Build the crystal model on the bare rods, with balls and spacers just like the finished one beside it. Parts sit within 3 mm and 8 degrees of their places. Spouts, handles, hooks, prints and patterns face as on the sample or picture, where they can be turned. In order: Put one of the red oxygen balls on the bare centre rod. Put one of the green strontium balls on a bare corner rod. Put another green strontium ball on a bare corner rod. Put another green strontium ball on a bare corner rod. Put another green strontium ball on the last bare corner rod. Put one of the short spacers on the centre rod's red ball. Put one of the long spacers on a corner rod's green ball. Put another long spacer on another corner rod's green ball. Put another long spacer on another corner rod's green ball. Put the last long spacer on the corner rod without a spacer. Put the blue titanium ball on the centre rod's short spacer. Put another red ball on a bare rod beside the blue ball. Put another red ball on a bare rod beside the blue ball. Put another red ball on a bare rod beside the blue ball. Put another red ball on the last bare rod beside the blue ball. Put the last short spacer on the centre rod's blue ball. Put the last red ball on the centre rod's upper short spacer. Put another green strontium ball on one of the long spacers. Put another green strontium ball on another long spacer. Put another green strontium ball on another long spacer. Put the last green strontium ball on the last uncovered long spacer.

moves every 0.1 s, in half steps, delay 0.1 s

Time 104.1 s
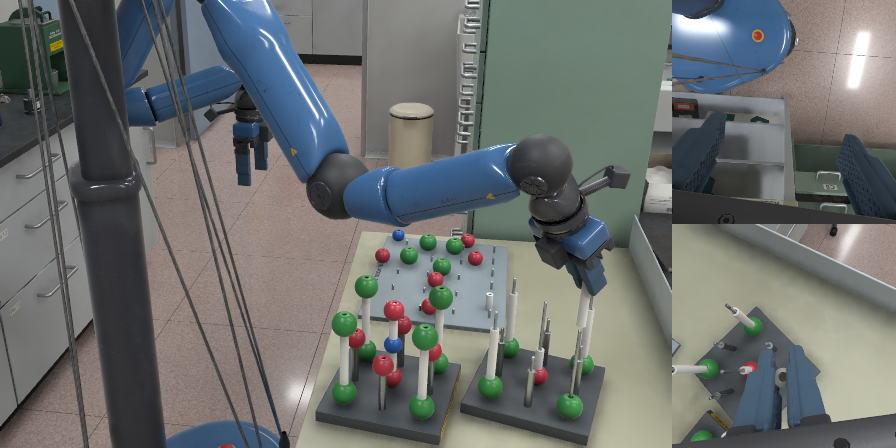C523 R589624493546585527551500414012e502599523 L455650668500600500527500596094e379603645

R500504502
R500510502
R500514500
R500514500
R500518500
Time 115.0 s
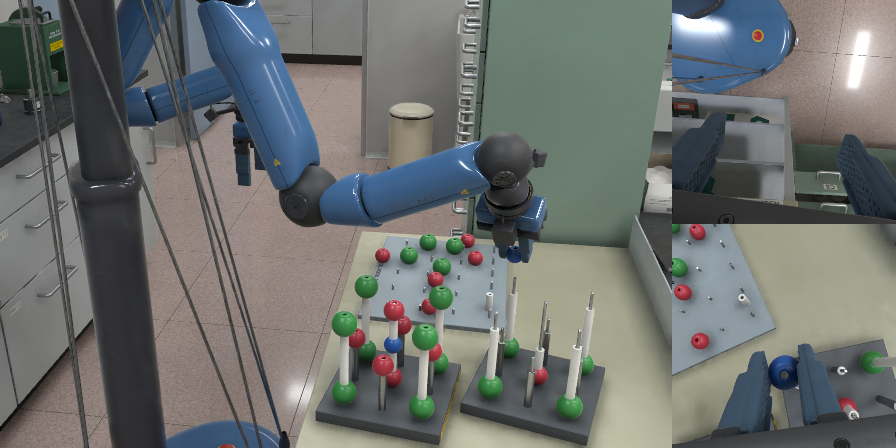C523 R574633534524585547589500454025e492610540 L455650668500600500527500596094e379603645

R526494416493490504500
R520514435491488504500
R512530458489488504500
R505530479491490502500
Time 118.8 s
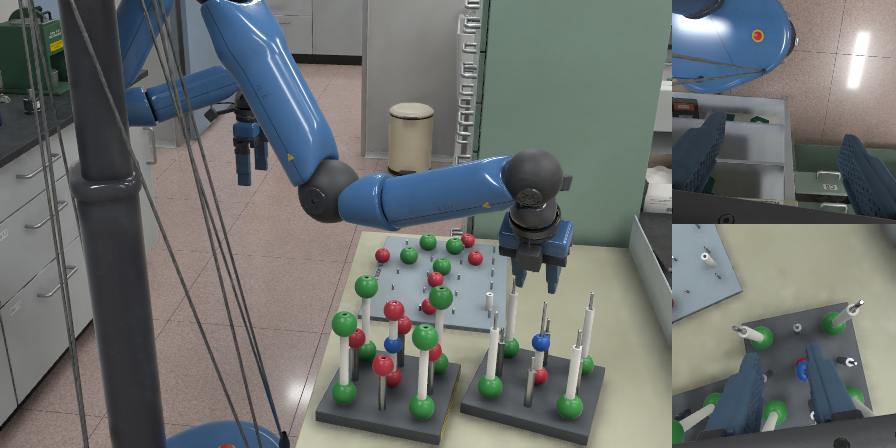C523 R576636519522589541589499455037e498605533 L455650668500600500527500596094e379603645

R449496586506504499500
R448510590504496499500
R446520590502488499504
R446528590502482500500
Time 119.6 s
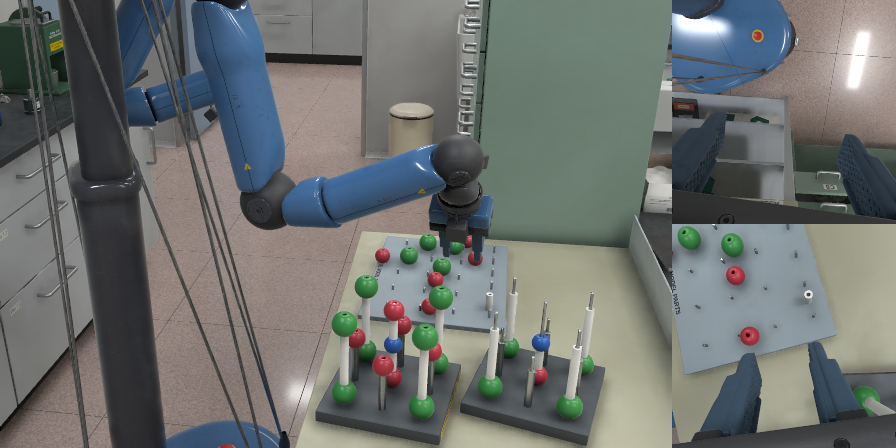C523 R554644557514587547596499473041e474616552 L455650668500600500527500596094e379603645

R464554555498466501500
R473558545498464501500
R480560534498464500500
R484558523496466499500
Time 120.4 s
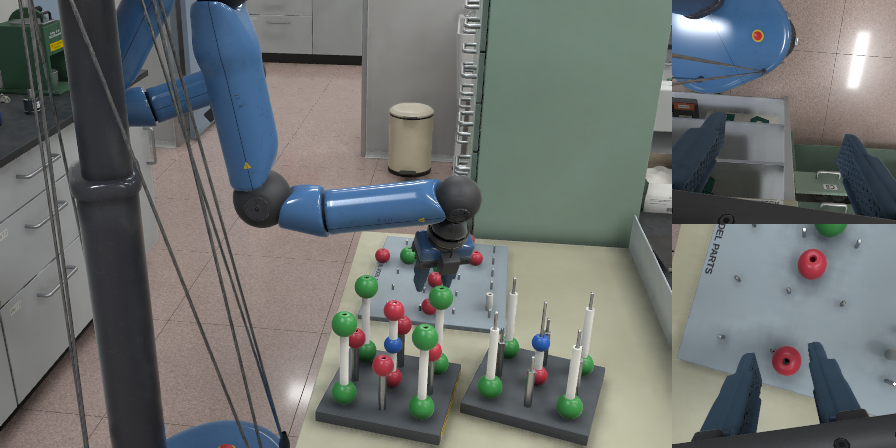C523 R545667572490590543597500523041e470617555 L455650668500600500527500596094e379603645

R500514500498492500500
hold
R500500500
hold
hold
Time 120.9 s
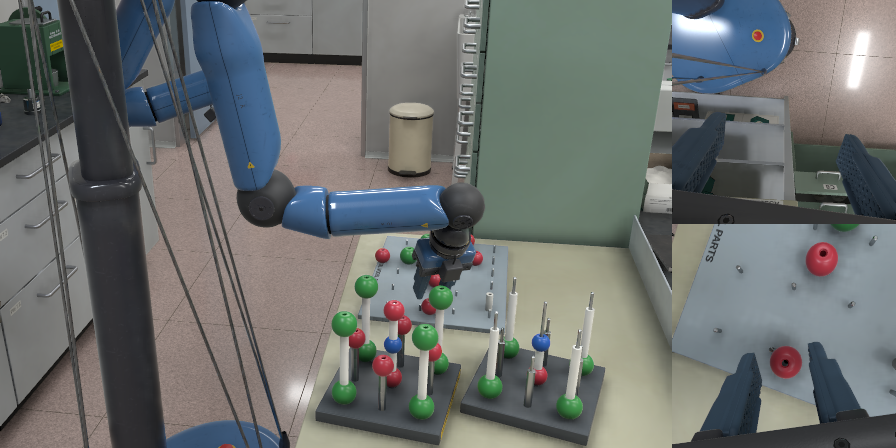C523 R544670572488590542596500528041e472617555 L455650668500600500527500596094e379603645

R500512500
R500526500
R498534500
R500536500
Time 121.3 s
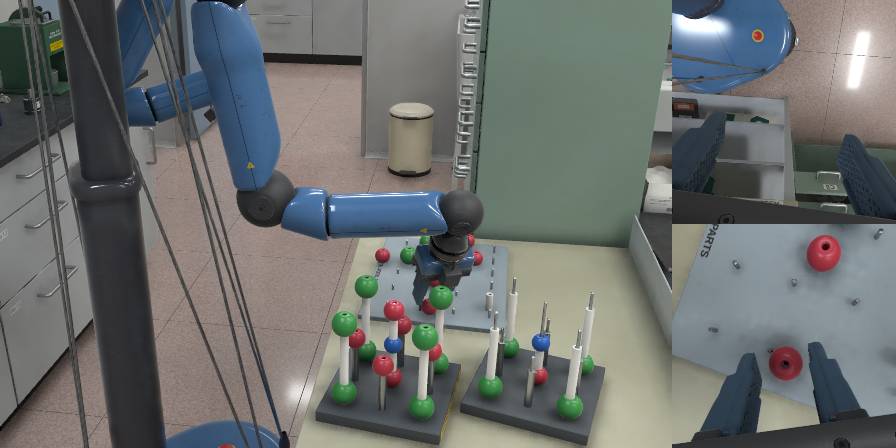C523 R544674572488590542596500528041e472617555 L455650668500600500527500596094e379603645

R500528500
R500512498
R500504500
R500500500
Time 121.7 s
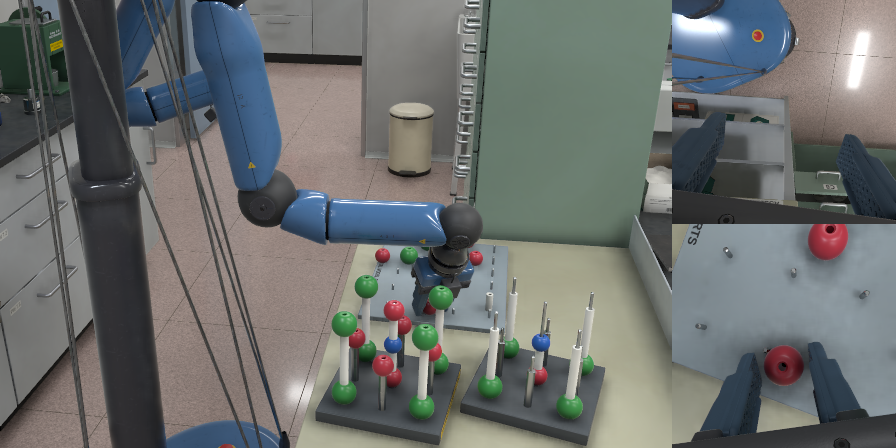C523 R544679572488590542596500528041e472617555 L455650668500600500527500596094e379603645

hold
R500500500500500500484
R500500500
hold
hold
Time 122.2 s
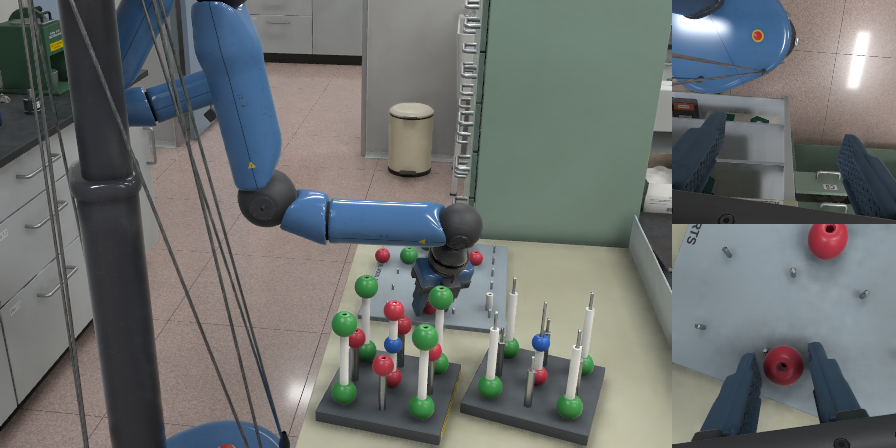C523 R544679572488590542596500528040e472617555 L455650668500600500527500596094e379603645

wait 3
R500500500500500500494
hold
hold
R500488500
R500472500
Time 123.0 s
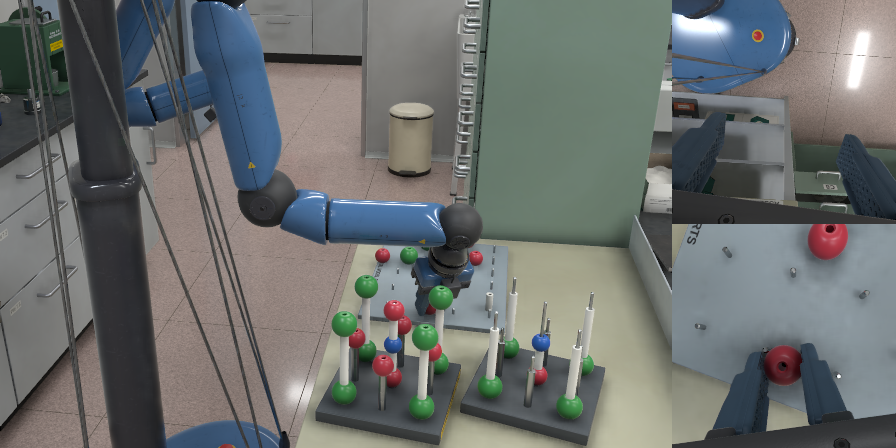C523 R544679572488590542596500528030e472617555 L455650668500600500527500596094e379603645

R500450498500506500500
R501430494500512500500
R507418479500522500500
R515416462500532500500
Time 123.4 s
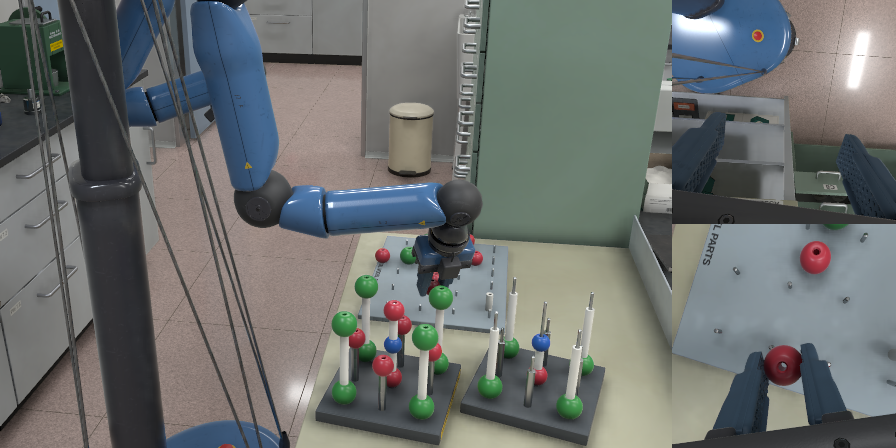C523 R545666571491590542598499521030e471617555 L455650668500600500527500596094e379603645

R524426444500536500500
R530440427500536502500
R534454416500534502500
R538466410500534500500
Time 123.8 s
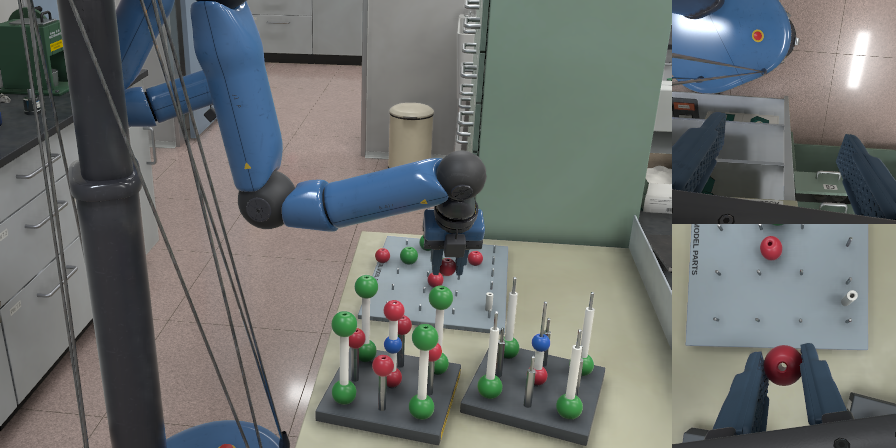C523 R550651557503590543600500494030e473617553 L455650668500600500527500596094e379603645

R539474406500532500500
R537478404500530500500
R537478404498528500500
R537480404498526500500
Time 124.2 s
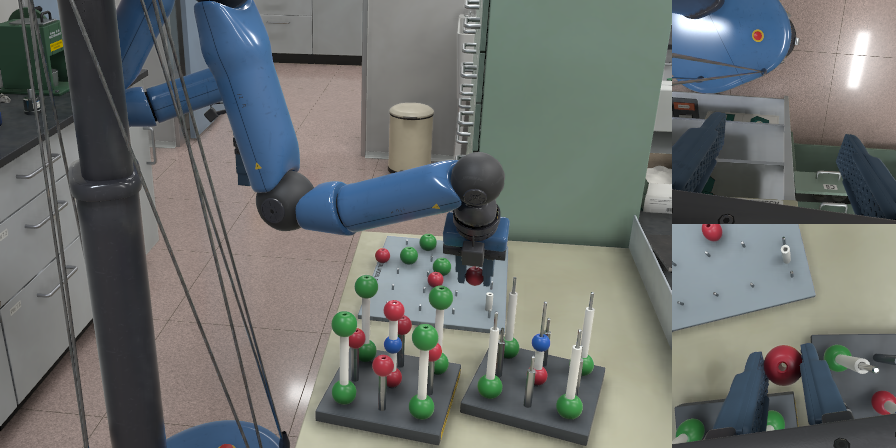C523 R559645536513590542596500470030e481614546 L455650668500600500527500596094e379603645

R537480406500522500500
R539480406500518500500
R536480408498514500500
R533480413498508500500
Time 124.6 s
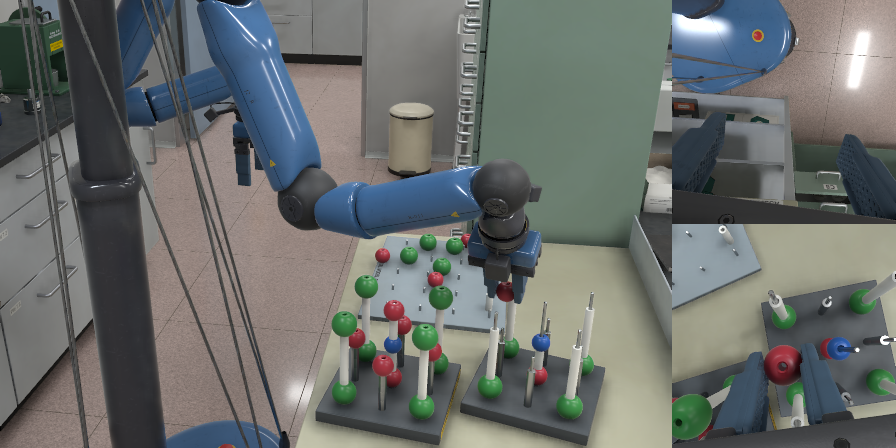C523 R567641515519590539590500456030e490609536 L455650668500600500527500596094e379603645

R527482428500504500500
R521486445
R515492462
R509494480
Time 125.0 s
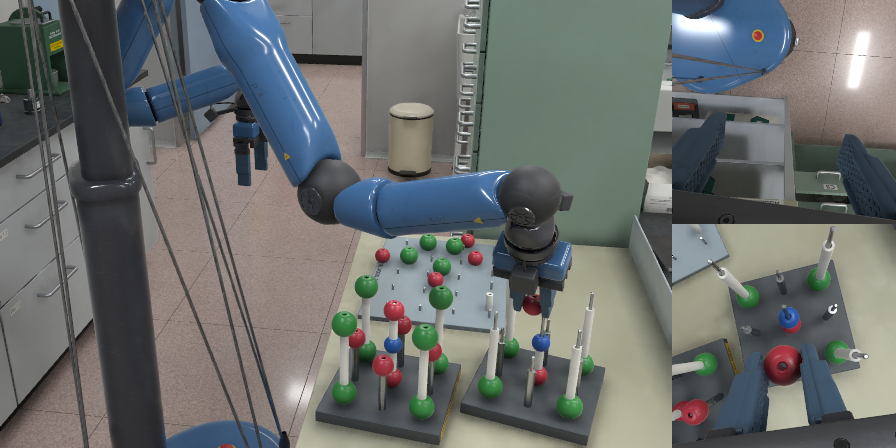C523 R573638500520590539588501453030e498602526 L455650668500600500527500596094e379603645

R504496491
hold
hold
hold
R498512501
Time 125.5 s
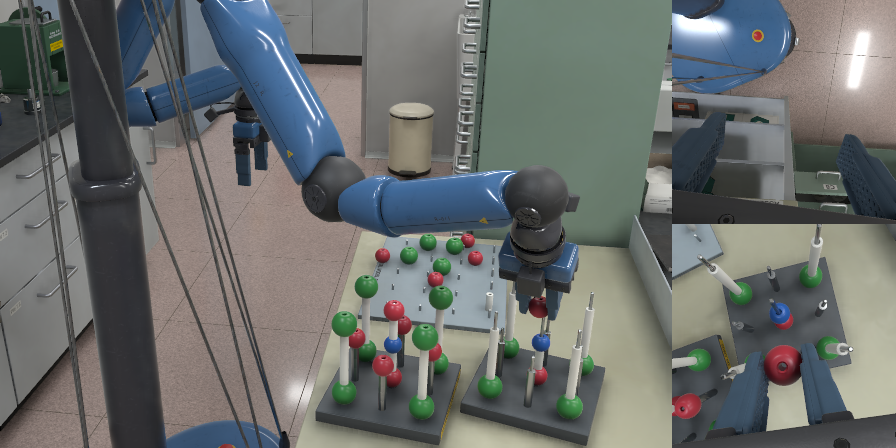C523 R574637498520590539588500453030e500601524 L455650668500600500527500596094e379603645

R498528501
R498548500
R500562498
R500560500
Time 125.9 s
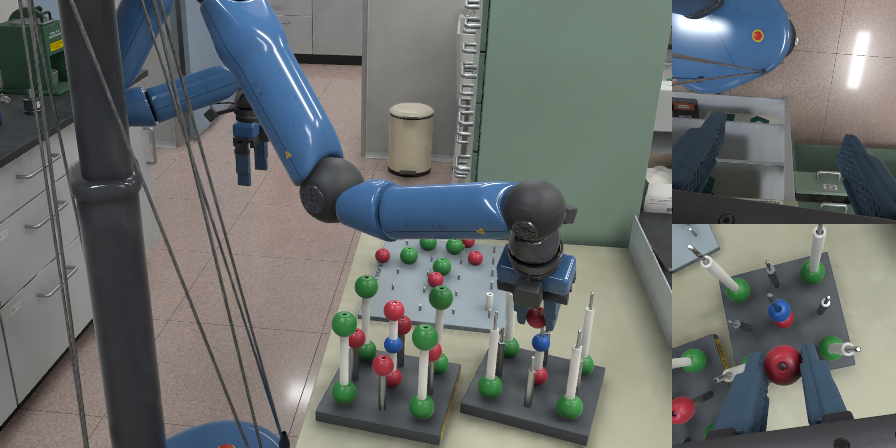C523 R573643498520590539589500453030e499601524 L455650668500600500527500596094e379603645

R500548500499500498500
R500534500
R498522500500500500500
R498518500
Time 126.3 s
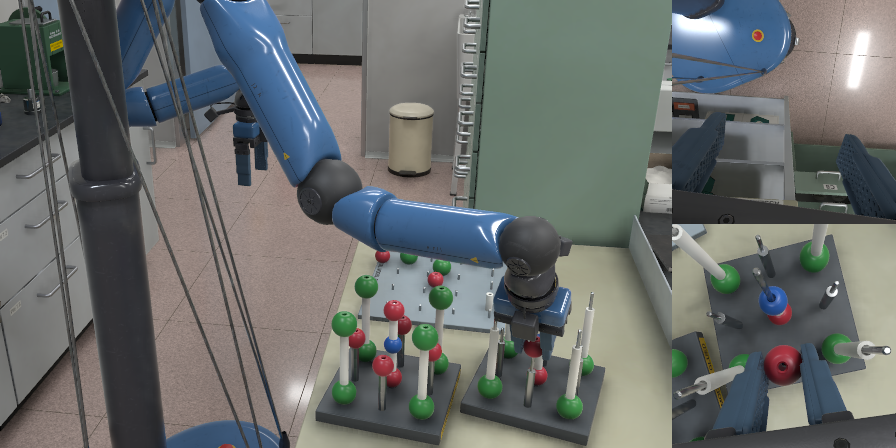C523 R573654498521590539589500454030e498602525 L455650668500600500527500596094e379603645

R500520500
R500522500
R500518500500500500511
R500510500
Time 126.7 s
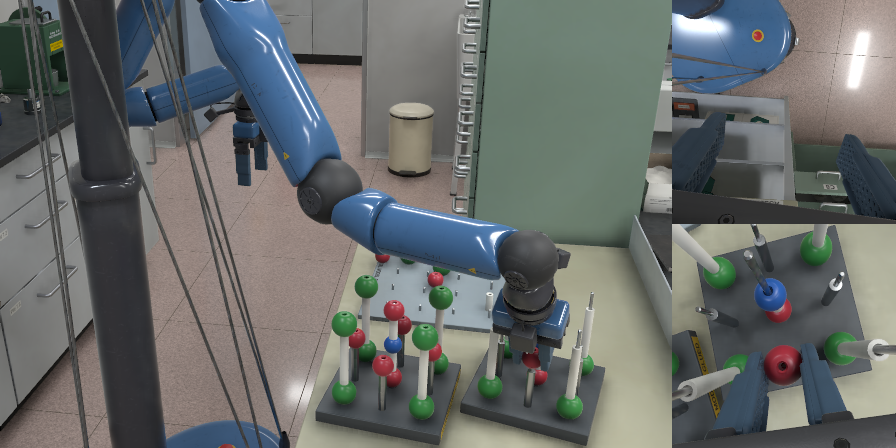C523 R573659498520590539589500454030e499602525 L455650668500600500527500596094e379603645

R500504500
hold
hold
hold
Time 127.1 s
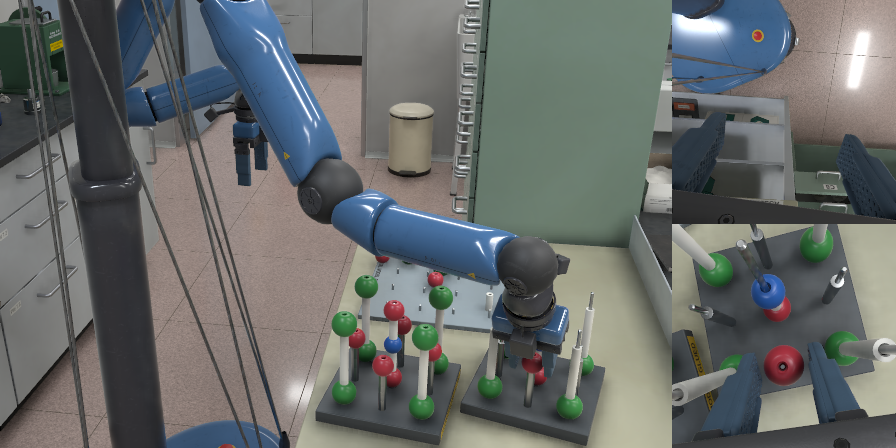C523 R573661498521590539589500454041e499602525 L455650668500600500527500596094e379603645

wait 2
R500488502
R500470502
R500446502502504499500
R499424504507510497500
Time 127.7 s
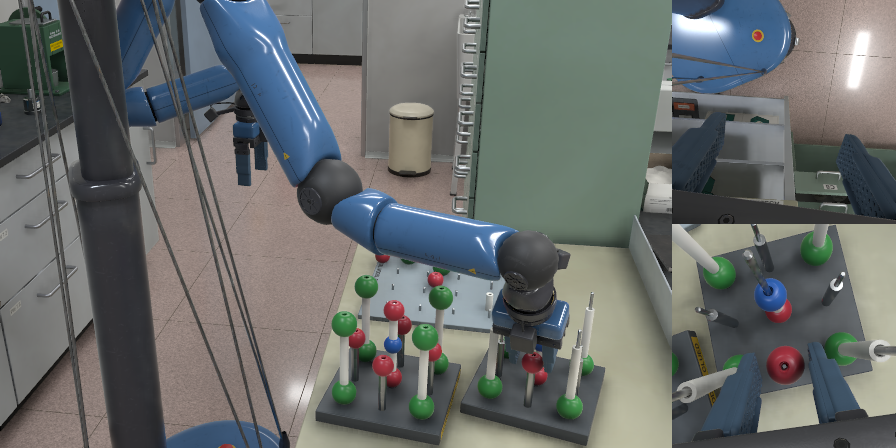C523 R573658498521590539589500454041e498602525 L455650668500600500527500596094e379603645

R496410516509512496500
R493406529508514494500
R490420549507512496500
R488442569504508499500
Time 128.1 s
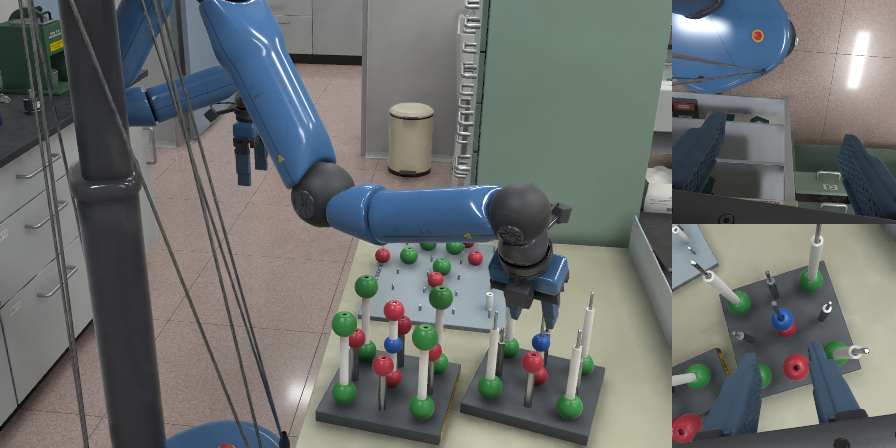C523 R572639501527587541584499446041e495604527 L455650668500600500527500596094e379603645

R484468587502504500500
R479490598502504500500
R478512600500502502500
R478526600498498501500
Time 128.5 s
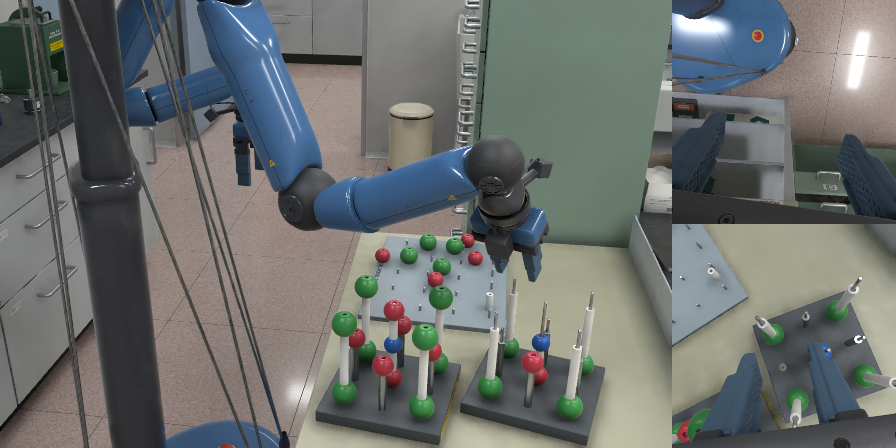C523 R569631519530586541581500441041e489610536 L455650668500600500527500596094e379603645

R479534598497496503500
R480542594495496505500
R480546592493496504500
R479548590493494504500
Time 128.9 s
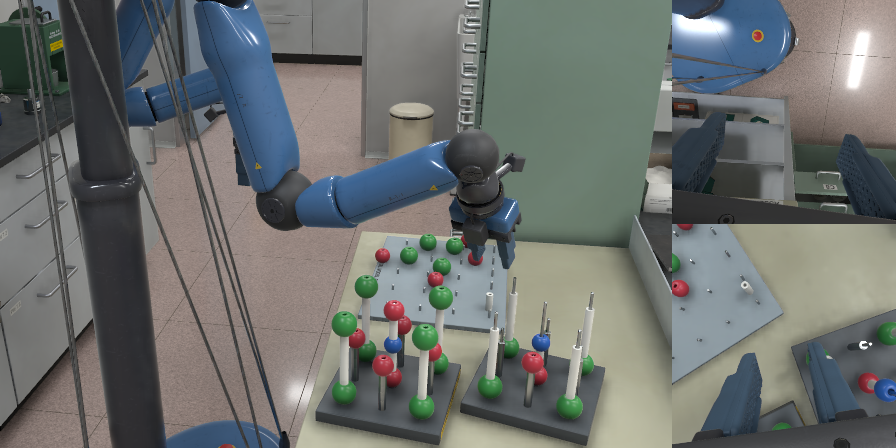C523 R564638541527589538582500443041e480615548 L455650668500600500527500596094e379603645

R479550590492492506500
R481548588492492506500
R481548588492494506500
R479550590491494504500
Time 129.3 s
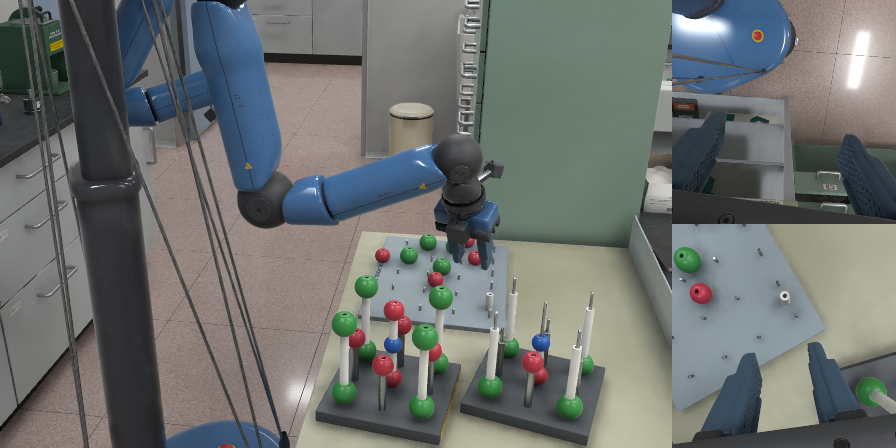C523 R560649561521592533585500447041e472617554 L455650668500600500527500596094e379603645

R479550590491492504500
R479548588493494504500
R480548586495496505500
R483544582495496503500
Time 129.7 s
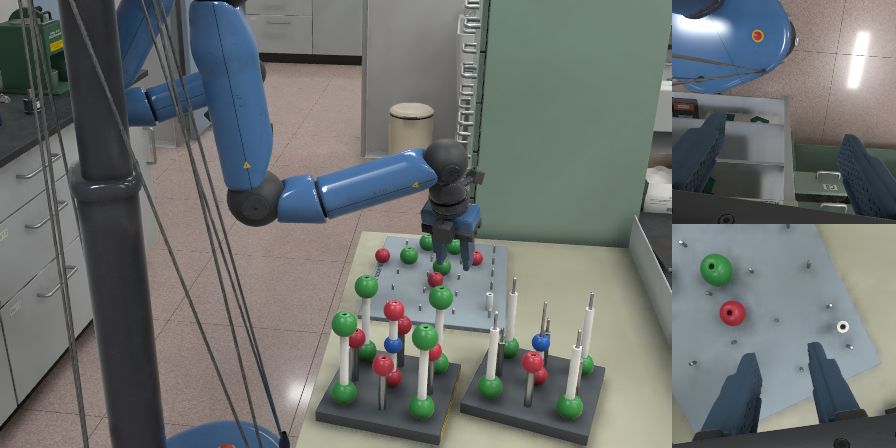C523 R555660581516595528587499451041e467617557 L455650668500600500527500596094e379603645

R485536571498496501500
R487530554500498502500
R491520537
R497510522500500500500
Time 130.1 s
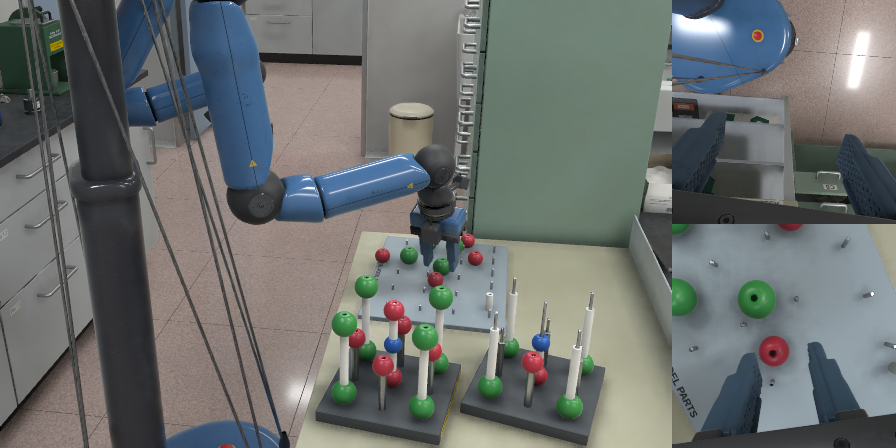C523 R552669597513596525589500454041e467617559 L455650668500600500527500596094e379603645

R498504510
hold
hold
hold
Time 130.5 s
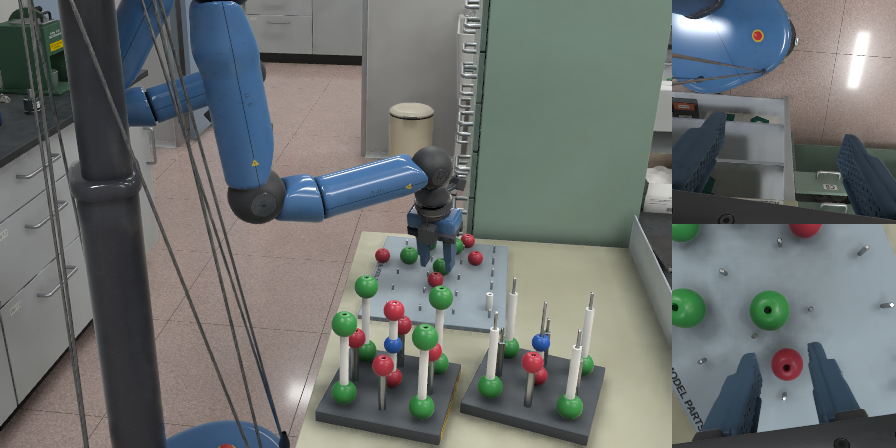C523 R551671600513596525589500454041e468617560 L455650668500600500527500596094e379603645

R500512498
R500526498
R499534498
R500536500
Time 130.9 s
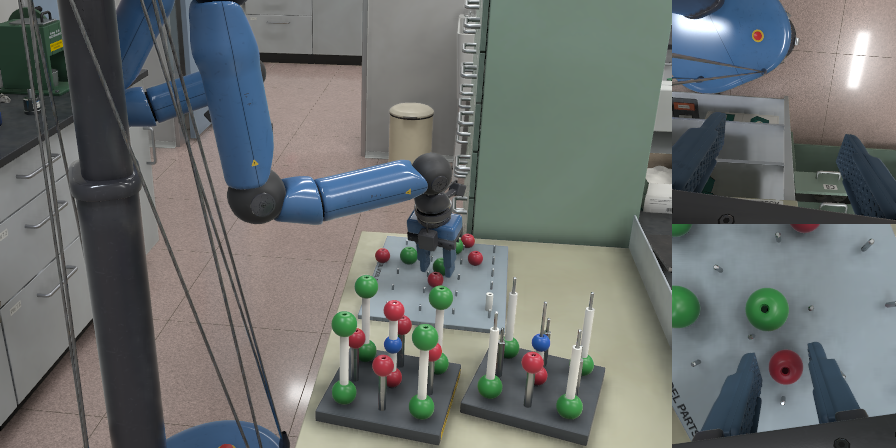C523 R551675600513596525589500454041e468617560 L455650668500600500527500596094e379603645

R500526500
R500512500
hold
hold
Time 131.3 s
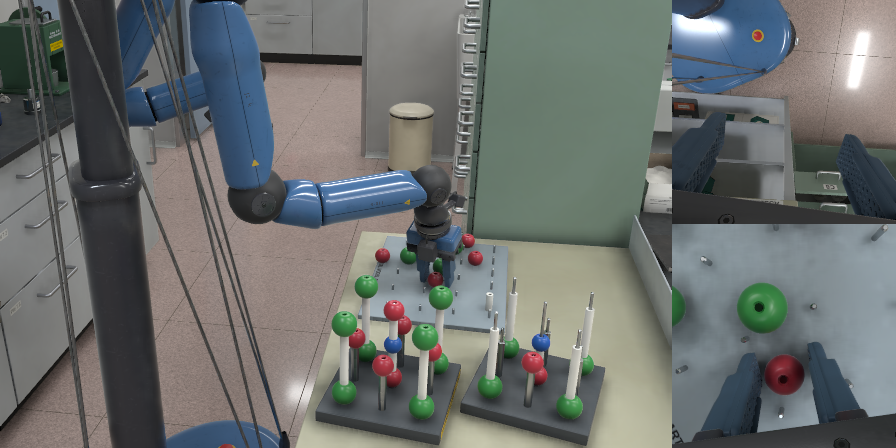C523 R551679600513596525589500454041e468617560 L455650668500600500527500596094e379603645

R500500500500500500484
hold
hold
hold
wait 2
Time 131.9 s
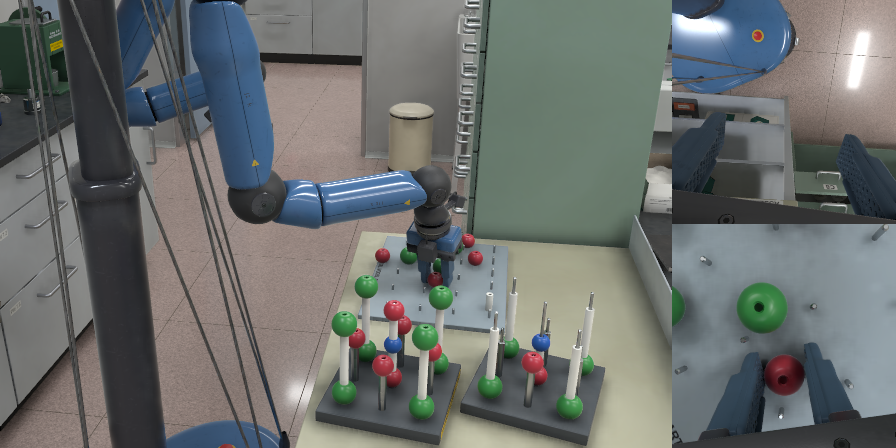C523 R551680600513596525589500454029e468617560 L455650668500600500527500596094e379603645

hold
R500500500500500500495
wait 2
R500488500
R500472498
R500448492500504500500
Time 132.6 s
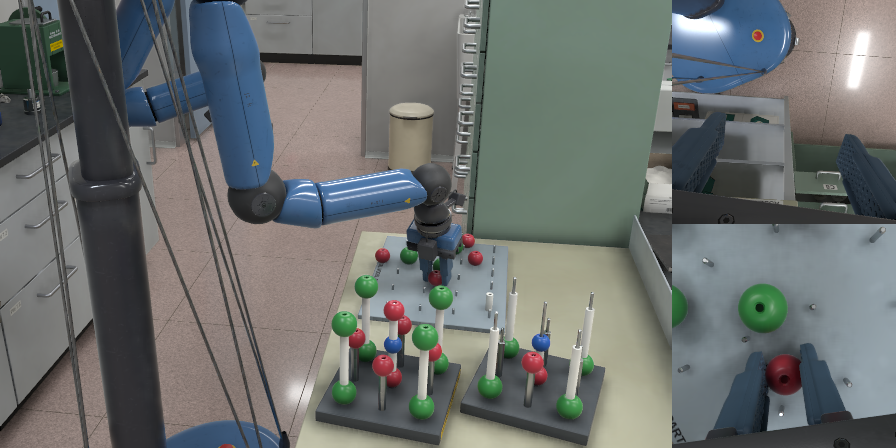C523 R551678599513596525589500454029e468617560 L455650668500600500527500596094e379603645

R502428484500506500500
R506420465500508500500
R511420445500510500500
R515430429500512500500
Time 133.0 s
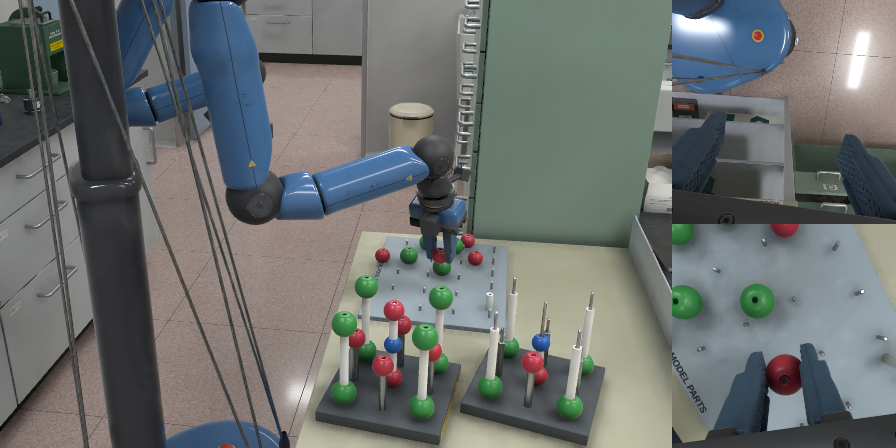C523 R552662594515596525586500449029e467617559 L455650668500600500527500596094e379603645

R518442416500514502500
R520454408500514502500
R520462406498514500500
R521468402498516500500
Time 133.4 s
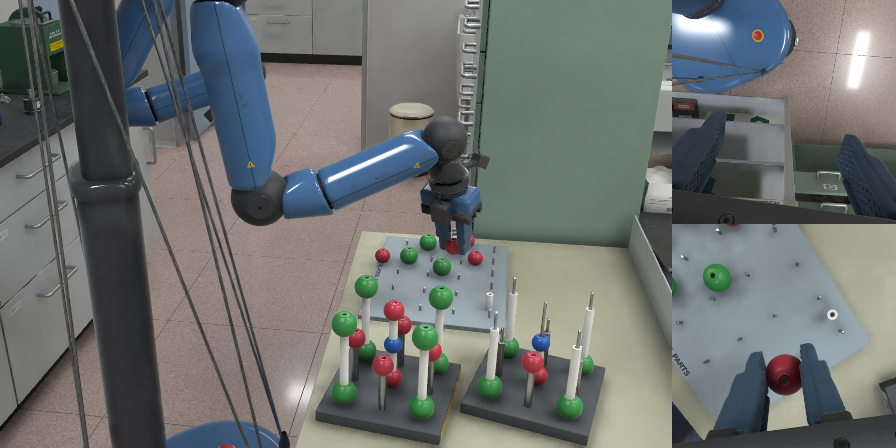C523 R556650575517596523580500440029e469617557 L455650668500600500527500596094e379603645

R522472400498516500500
R522474398500516500500
R522474400500514500500
R522474400498514500500
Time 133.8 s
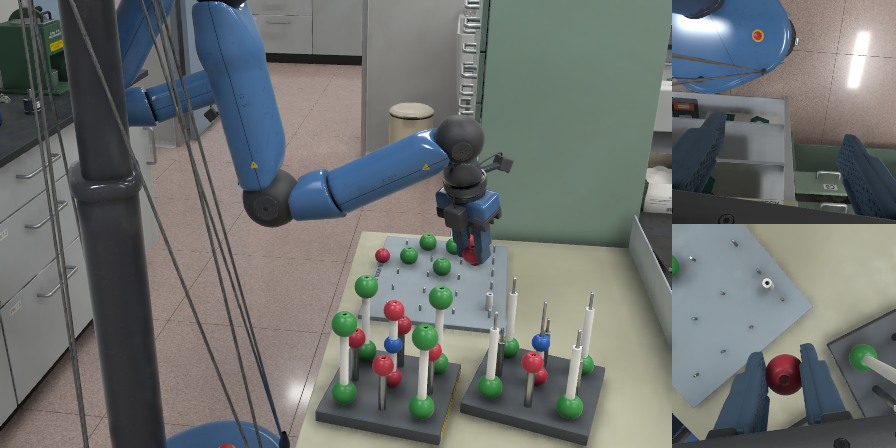C523 R561643553520596521573500431029e475616554 L455650668500600500527500596094e379603645

R520474400498514501500
R519474404500512502500
R520478408500510500500
R517484422498508500500
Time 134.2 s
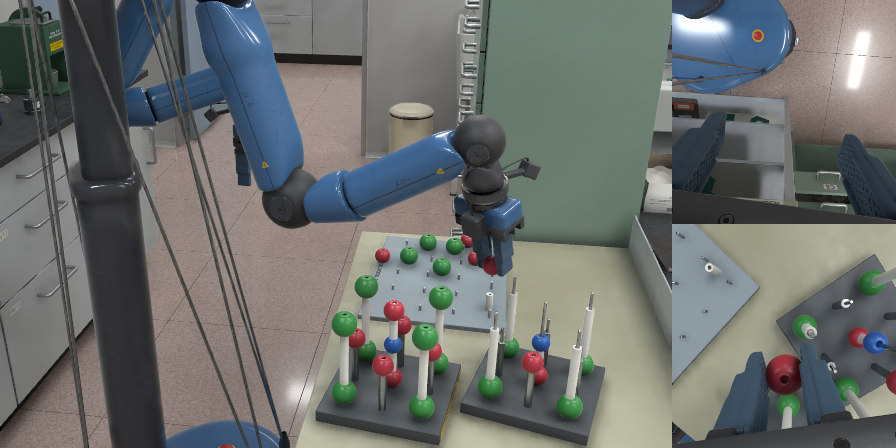C523 R565638531521596519566501425029e483614547 L455650668500600500527500596094e379603645

R512492439498506500500
R507502463
R505508481500502500500
hold
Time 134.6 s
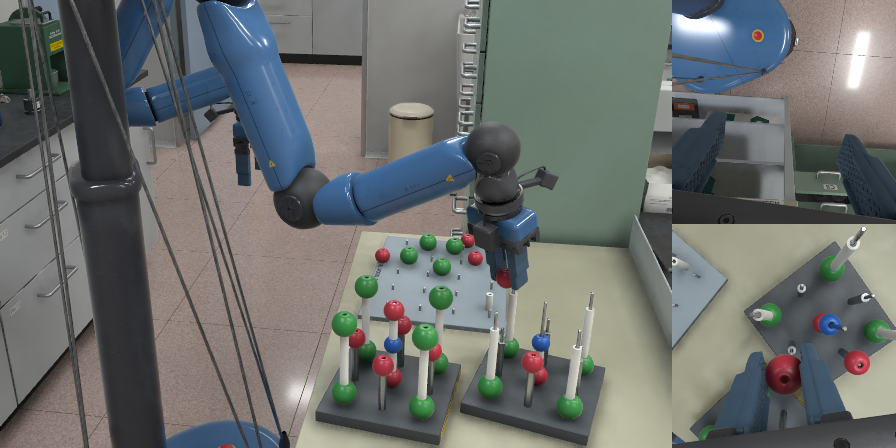C523 R567637519522596518563500422029e488611542 L455650668500600500527500596094e379603645

R500502500
hold
hold
R498510500
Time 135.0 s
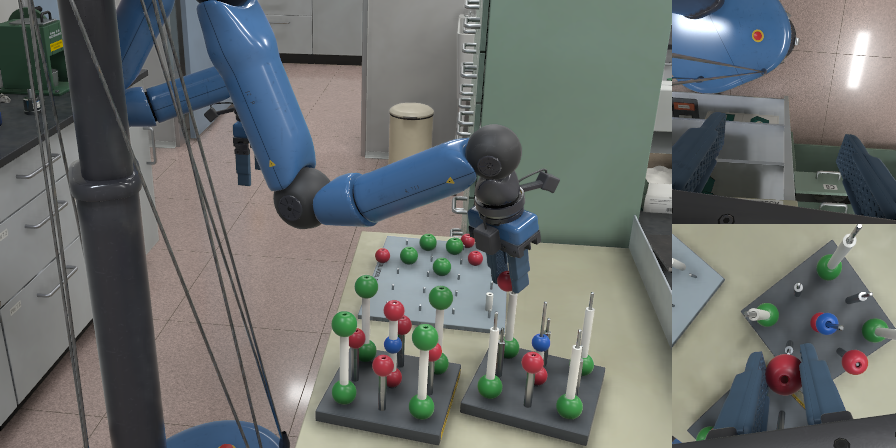C523 R567637519522596518562500422029e488611541 L455650668500600500527500596094e379603645

R498526501
R500548502
R500562500
R500560500
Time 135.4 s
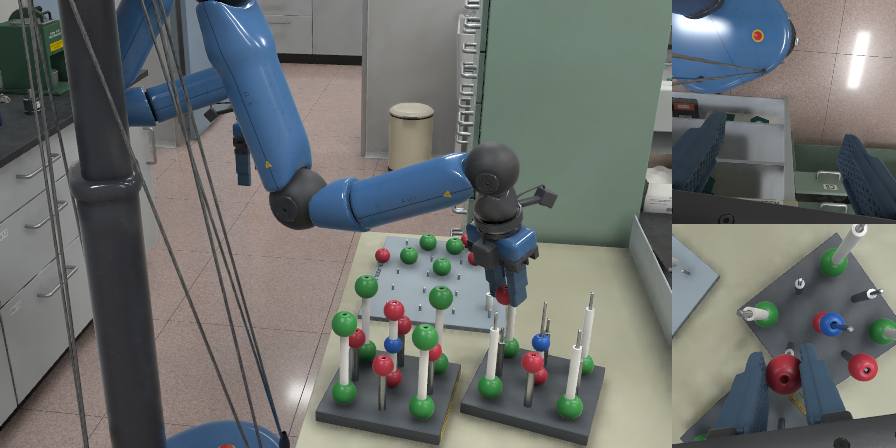C523 R567645519522596518563500422029e487612542 L455650668500600500527500596094e379603645

R500546500
R500530500
R498522500
R498520500
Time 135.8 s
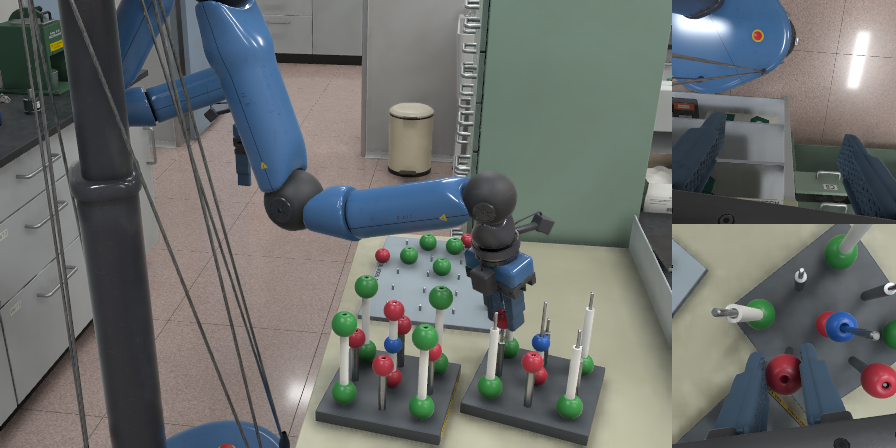C523 R567655519522596518563500422029e484613544 L455650668500600500527500596094e379603645

R500522500
R500522500
R500518500500500500512
R500512500
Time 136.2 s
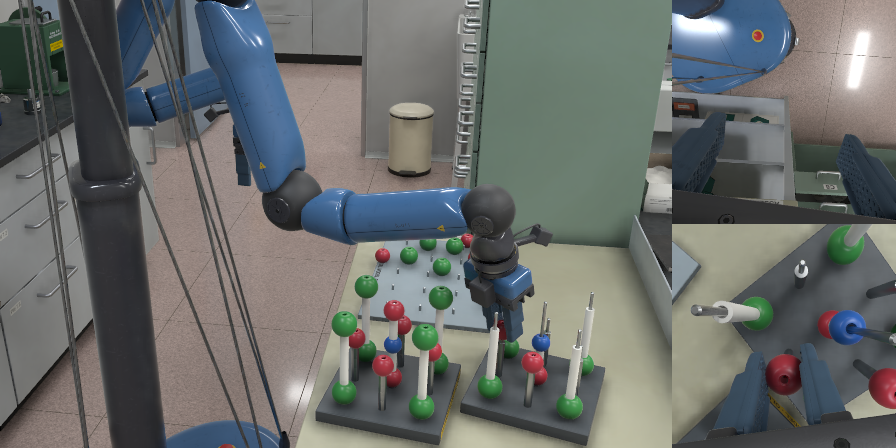C523 R567660519522596518562500422029e484613544 L455650668500600500527500596094e379603645

hold
hold
hold
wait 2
R500488500
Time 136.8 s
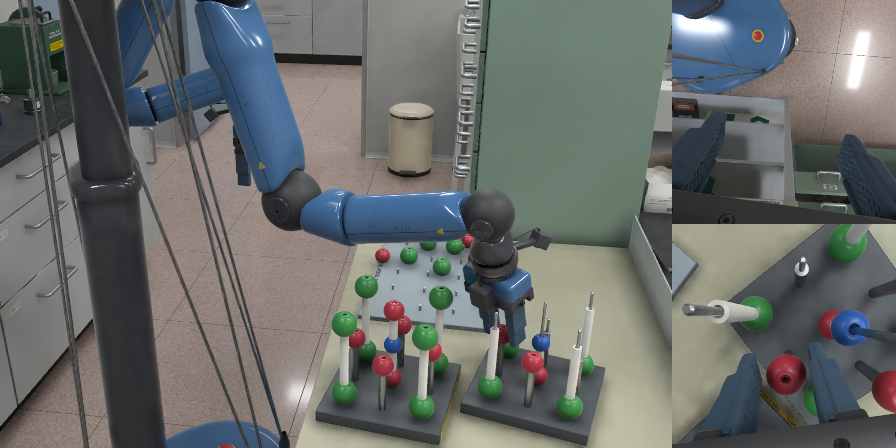C523 R567661519522596518562500422041e483613544 L455650668500600500527500596094e379603645

R500470500
R500446502
R500424508
R501416523498498501500
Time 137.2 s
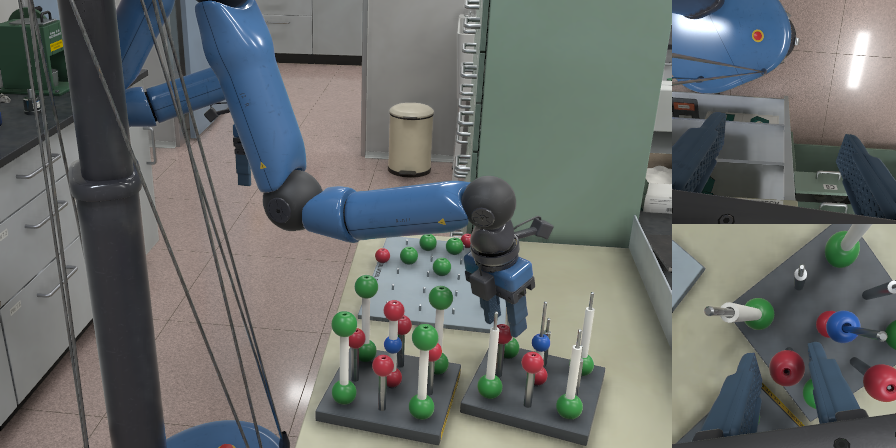C523 R567654519522596518562500422041e484613544 L455650668500600500527500596094e379603645

R502418542498496501500
R503436564500496502500
R503460583500496502500
R504486596499496504500
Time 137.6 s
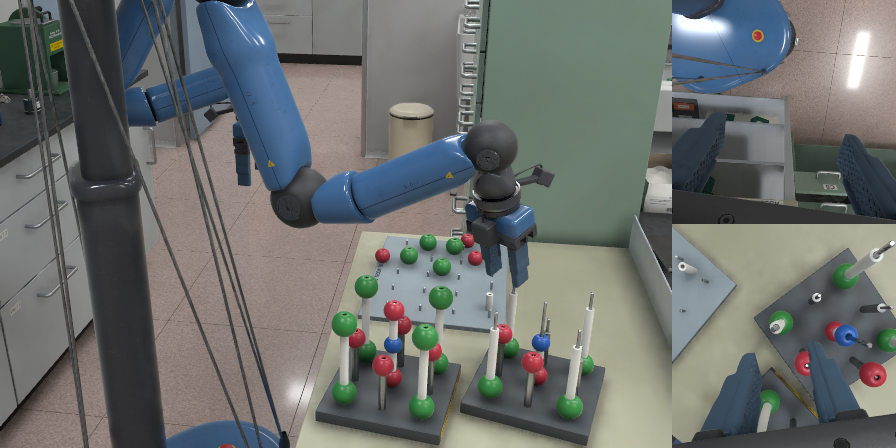C523 R568637528521596517564499423041e487612545 L455650668500600500527500596094e379603645

R504504604499496504500
R504518604500496502500
R505526602500494502500
R505532600500494502500
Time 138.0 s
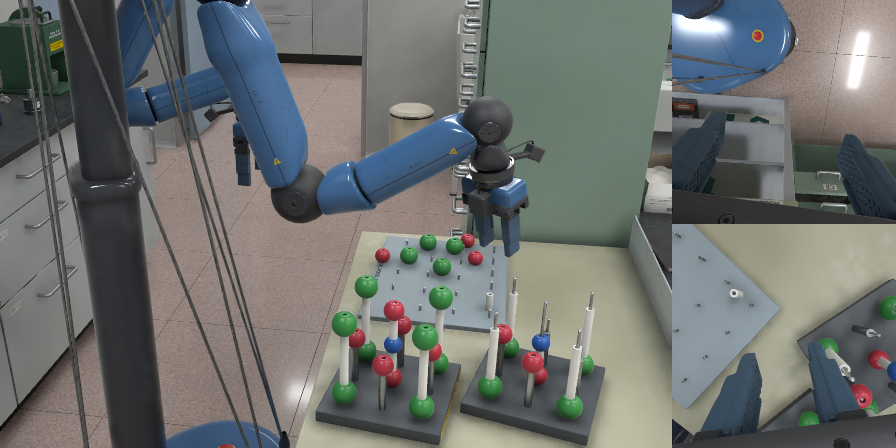C523 R569637550519597516566500425041e486613552 L455650668500600500527500596094e379603645

R505536600500494502500
R505536600498494501500
R506536598498496501500
R506536598500496502500
